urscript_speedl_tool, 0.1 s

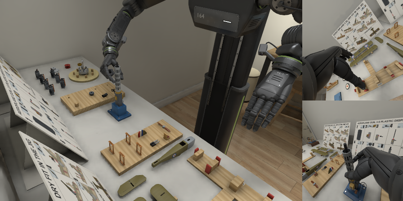R -121 407 781, 55 67 -50, -63 -6 -77, 20, tips 13 17 105, 13 61 106, 6 37 55, -9 36 49, -18 35 44. L 272 307 425, 0 100 0, 73 0 68, 81, tips 13 10 103, 18 -89 104, 3 -90 105, -11 -90 102, -24 -88 86. Base. Camera 1384, 2 54 84, 100 -4 0

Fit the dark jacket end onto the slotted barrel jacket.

speedl(in_tool([0.000, 0.000, 0.000, 0.00, 0.00, 0.00]), a=5) # right
rq_move(151) # right
set_thumb([0.000, 0.000, 0.000]) # right
set_index([0.000, 0.000, 0.000]) # right
set_middle([-0.005, -0.004, 0.013]) # right
set_ring([0.000, -0.005, 0.014]) # right
set_little([0.000, 0.000, 0.000]) # right
speedl(in_tool([0.000, 0.000, 0.000, 0.00, 0.00, 0.00]), a=5) # left
rq_move(0) # left
set_thumb([0.000, 0.000, 0.000]) # left
set_index([0.000, 0.000, 0.000]) # left
set_middle([0.000, 0.000, 0.000]) # left
set_ring([0.000, 0.000, 0.000]) # left
set_little([0.000, 0.000, 0.000]) # left
set_base([0.000, 0.000, 0.00])
